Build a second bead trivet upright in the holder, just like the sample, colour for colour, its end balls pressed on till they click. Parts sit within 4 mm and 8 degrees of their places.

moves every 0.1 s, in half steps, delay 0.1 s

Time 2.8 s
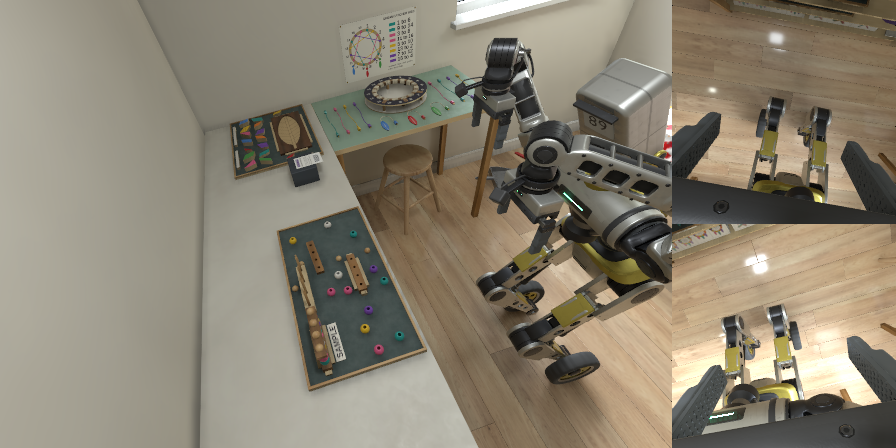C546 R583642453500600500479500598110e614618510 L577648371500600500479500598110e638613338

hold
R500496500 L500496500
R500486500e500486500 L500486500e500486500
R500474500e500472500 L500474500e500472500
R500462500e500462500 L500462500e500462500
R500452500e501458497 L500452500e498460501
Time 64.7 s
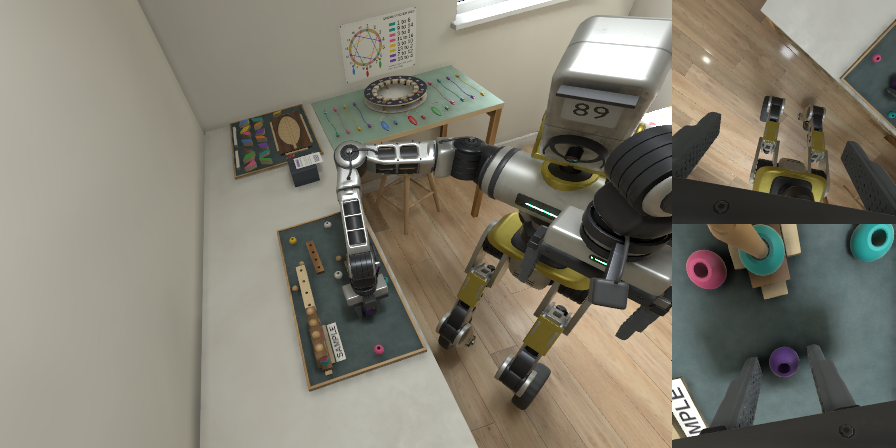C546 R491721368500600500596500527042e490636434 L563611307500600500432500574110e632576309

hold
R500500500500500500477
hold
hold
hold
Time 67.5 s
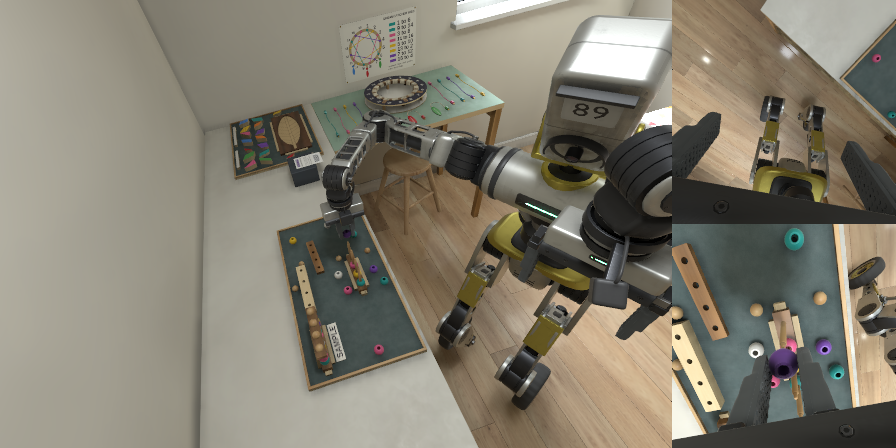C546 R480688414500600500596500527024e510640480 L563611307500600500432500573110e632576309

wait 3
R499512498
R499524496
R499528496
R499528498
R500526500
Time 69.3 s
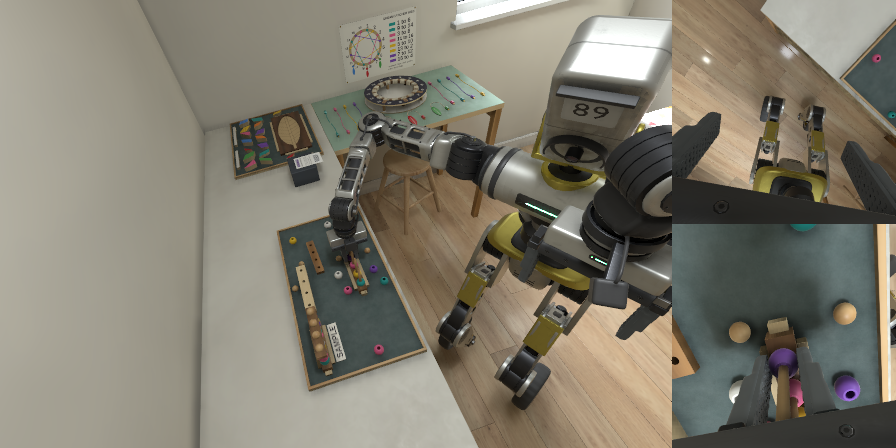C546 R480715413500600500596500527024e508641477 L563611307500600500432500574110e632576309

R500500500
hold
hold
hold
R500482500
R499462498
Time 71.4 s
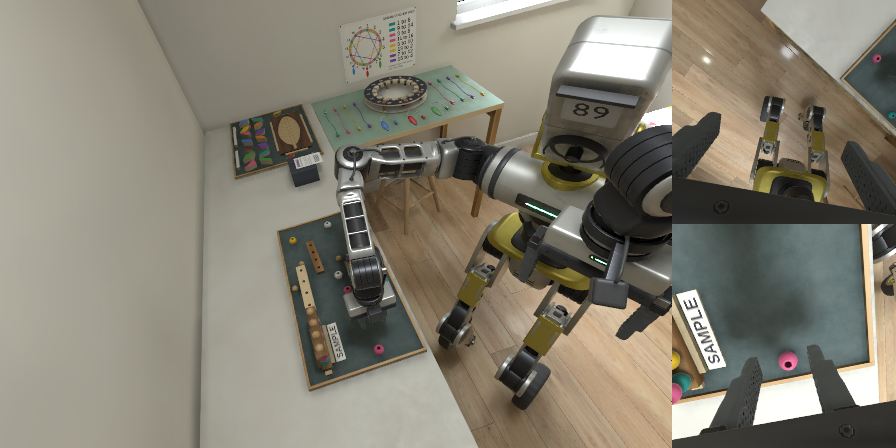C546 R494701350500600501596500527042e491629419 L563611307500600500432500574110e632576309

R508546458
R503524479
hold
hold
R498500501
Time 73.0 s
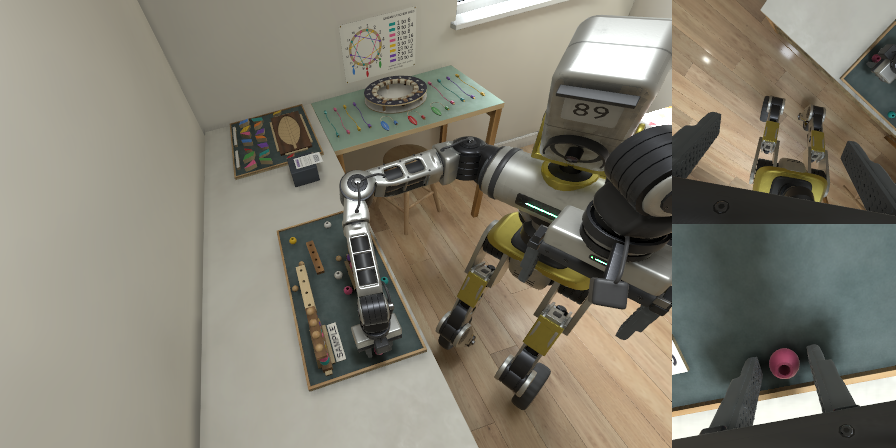C546 R496721340500600500596500527042e492639407 L563611307500600500432500574110e632576309

R500500500500500500477
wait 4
R500500500500500500492
hold
hold
R500484500
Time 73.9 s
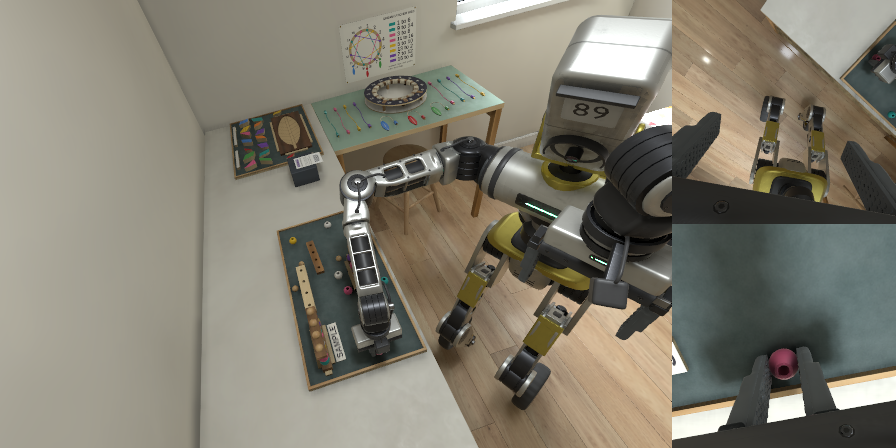C546 R496721340500600500596500527024e492639407 L563611307500600500432500574110e632576309

R499466506
R495438521e494462533
R492418542e492452552
R488412561e492452573
R487418577e495458585
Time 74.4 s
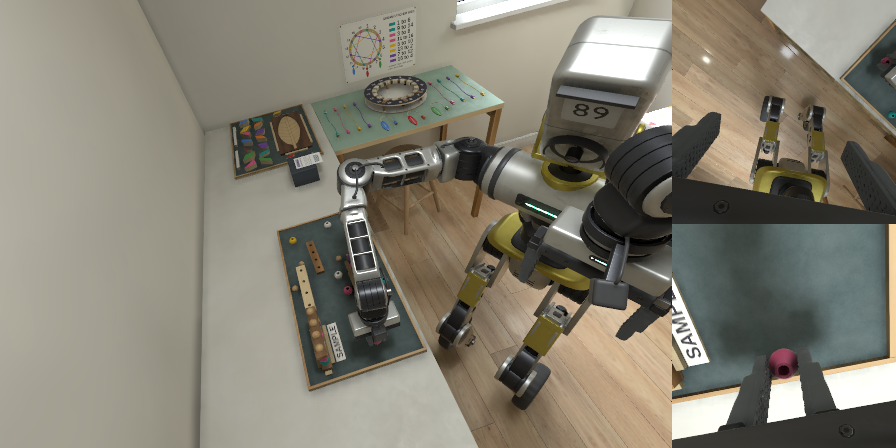C546 R495711343499600500596501527024e491632413 L563611307500600500432500573110e632576309

R485424588
R482432594
R482452602
R479472608
R480488606
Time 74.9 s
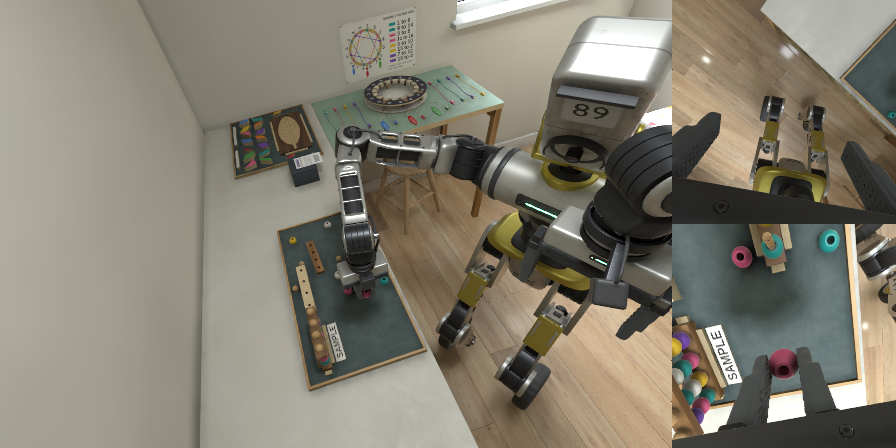C546 R491690367500600499596501527024e492625439 L563611307500600500432500574110e632576309

R483496596
R488500571
R490502543
R495502521
hold
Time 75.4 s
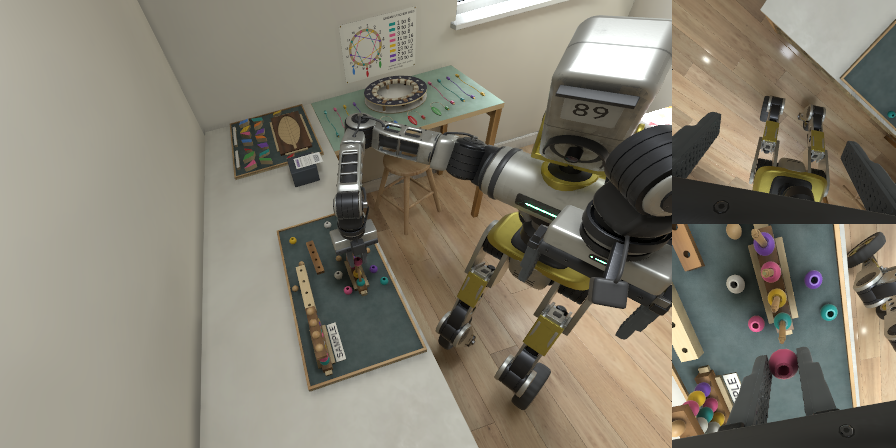C546 R487688389500600499596500527024e498631460 L563610307500600500432500574110e632576309

hold
hold
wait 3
R499512498
R499524498
R499530498
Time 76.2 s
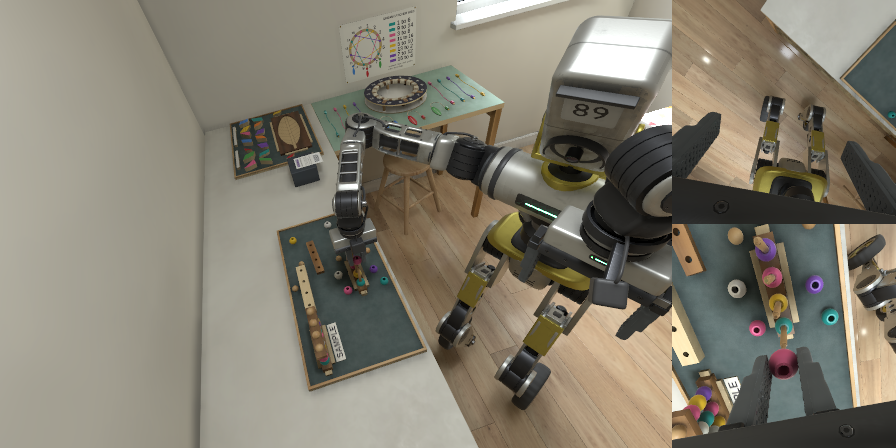C546 R487688389500600500596500527024e498631461 L563611307500600500432500574110e632576309

R500526500
R502526499
R500528500
R500538500e498502497
R500548500
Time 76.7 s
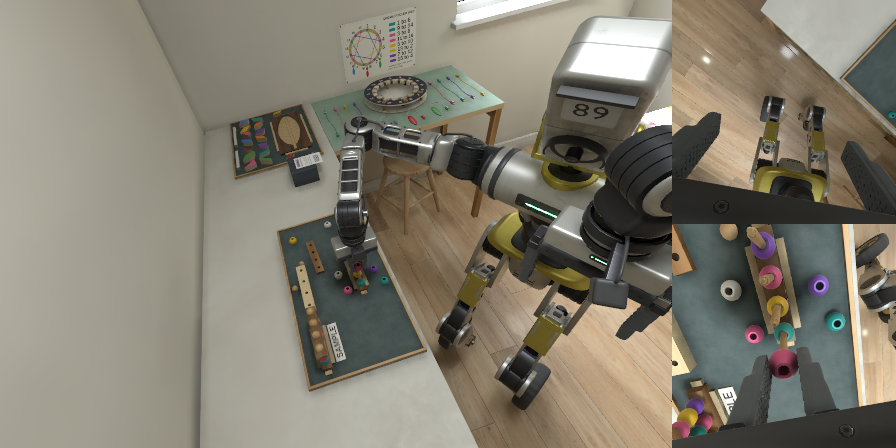C546 R487697389500600500596500527024e497633460 L563611307500600500432500574110e632576309

R500552500
R501550502
R500536500
R500522500
hold
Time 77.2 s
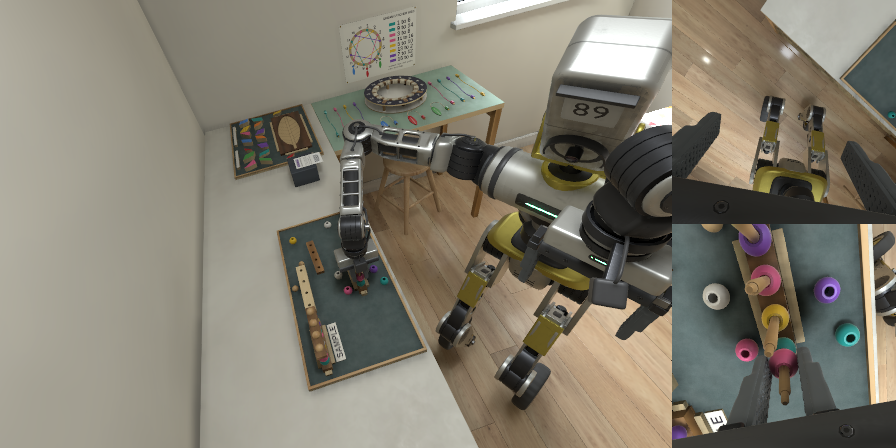C546 R487708389500600500596500527024e496635458 L563611307500600500432500574110e632576309

R500502500500500500518
hold
hold
hold
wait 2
R499482498
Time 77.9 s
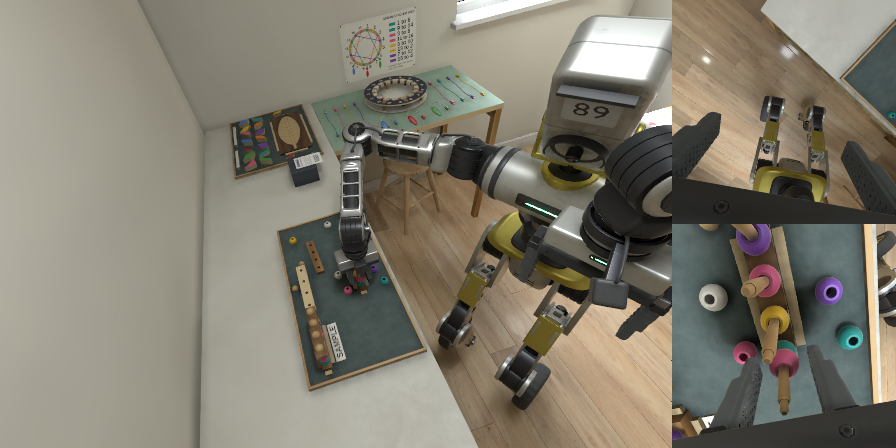C546 R487710389500600500596500527042e496635458 L563611307500600500432500574110e632576309

R499462498
R498432501500496500500
R496410505500488500500
R491406508500474500500
R485420510500460500500e508476509
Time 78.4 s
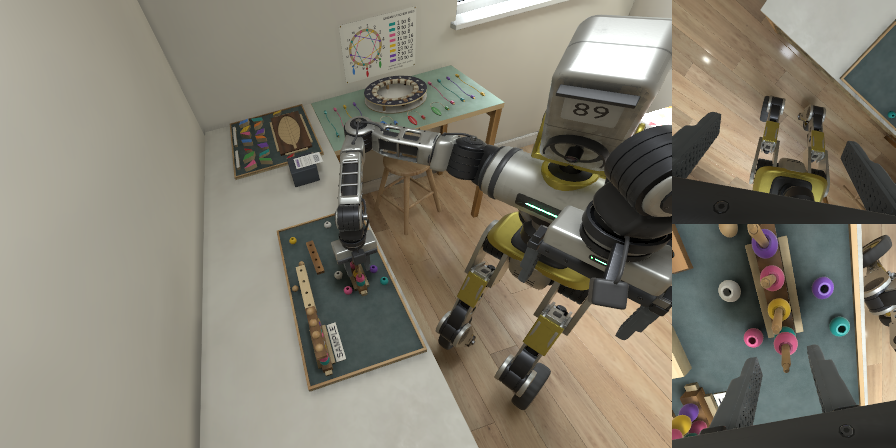C546 R487697390500600500595500531042e497633461 L563611307500600500432500574110e632576309

R477448513502448499500e506486508
R471476517502442499500e505498511
R464494525500438500500
R459500528500438500500
R460510527500438500500
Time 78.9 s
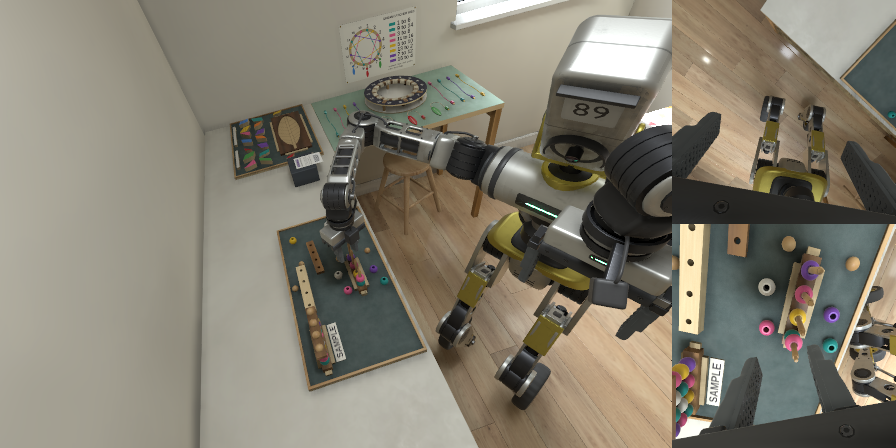C546 R481685393500600500574500567042e499631464 L563611307500600500432500574110e632576309

R464524522500440500500
R469550519501440502500
R475576517501444502500
R482592512500454500500
R488594508500468500500
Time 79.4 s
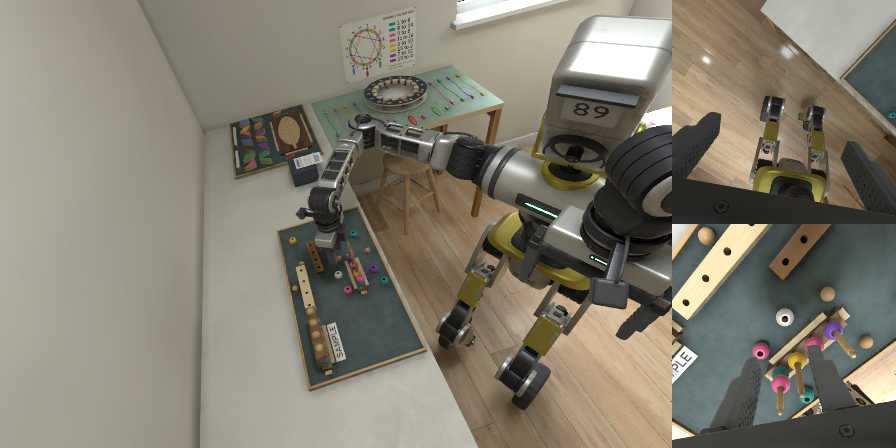C546 R472692399500600500527500596042e500634466 L563611307500600500432500574110e632576309

R495572503500482500500
R498546501e496502491
R500522500
hold
hold
